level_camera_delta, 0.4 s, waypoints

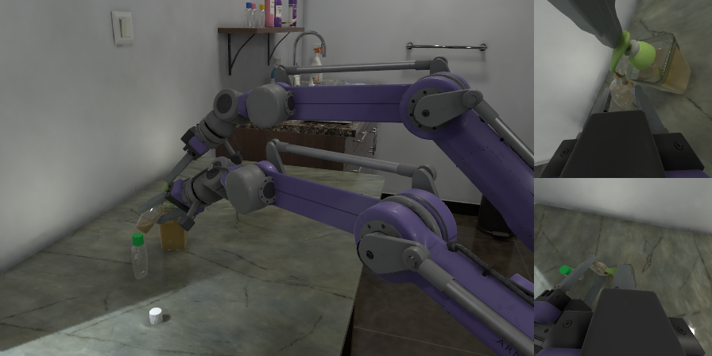R -226 343 969, -66 74 16, 23 0 97, 0. L -260 412 912, -76 51 41, 64 69 34, 42. Camera 524, 0 33 94, 100 -1 0

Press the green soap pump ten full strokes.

R499504501499500498501 L499501501500500500494
